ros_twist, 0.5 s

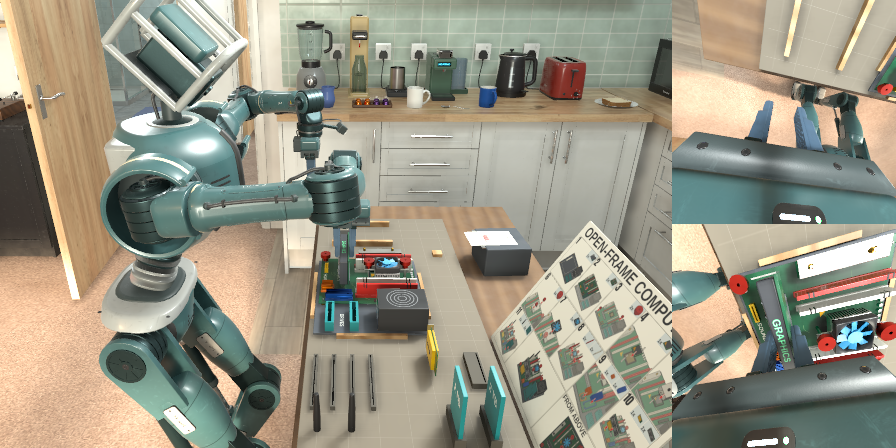R 374 36 94, 0 -1 -100, 100 0 0, 21. L 283 327 165, 0 0 -100, 0 -100 0, 31. Base. Camera 376 -1080 683, -2 91 -42, 100 2 0

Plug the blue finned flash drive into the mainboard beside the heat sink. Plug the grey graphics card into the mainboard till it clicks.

right_twist: {linear: {x: -0.001, y: 0.000, z: -0.025}, angular: {x: 0.00, y: 0.00, z: 0.00}}
right_gripper: {position: 0.000}
left_twist: {linear: {x: 0.000, y: 0.000, z: 0.000}, angular: {x: 0.00, y: 0.00, z: 0.00}}
left_gripper: {position: 0.031}
cmd_vel: {linear: {x: 0.000, y: 0.000}, angular: {z: 0.000}}
